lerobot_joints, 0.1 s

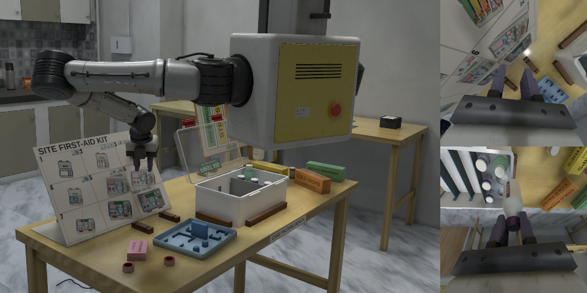R joints 103 46 -115 119 99 -84 34, 412 -231 267, -21 -15 -97, 56 -83 0, 24. L joints 95 58 -124 128 57 -51 47, 423 232 179, 28 -19 -94, -57 -82 0, 30. Torso joints 407. Base. Camera -896 827 588, 81 -54 -23, -55 -83 3
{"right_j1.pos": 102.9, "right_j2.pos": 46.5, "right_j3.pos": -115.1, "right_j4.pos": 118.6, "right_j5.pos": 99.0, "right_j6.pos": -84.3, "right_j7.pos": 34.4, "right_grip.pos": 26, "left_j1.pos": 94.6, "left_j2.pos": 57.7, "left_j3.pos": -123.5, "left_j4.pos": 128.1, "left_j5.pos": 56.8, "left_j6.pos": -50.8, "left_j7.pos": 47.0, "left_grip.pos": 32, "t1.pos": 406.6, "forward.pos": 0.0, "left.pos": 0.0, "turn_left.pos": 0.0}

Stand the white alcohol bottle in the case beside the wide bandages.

{"right_j1.pos": 101.5, "right_j2.pos": 48.1, "right_j3.pos": -116.3, "right_j4.pos": 127.6, "right_j5.pos": 96.1, "right_j6.pos": -82.3, "right_j7.pos": 42.2, "right_grip.pos": 0, "left_j1.pos": 94.7, "left_j2.pos": 57.6, "left_j3.pos": -123.5, "left_j4.pos": 128.1, "left_j5.pos": 56.8, "left_j6.pos": -50.9, "left_j7.pos": 47.0, "left_grip.pos": 32, "t1.pos": 406.7, "forward.pos": 0.1, "left.pos": 0.0, "turn_left.pos": 0.0}
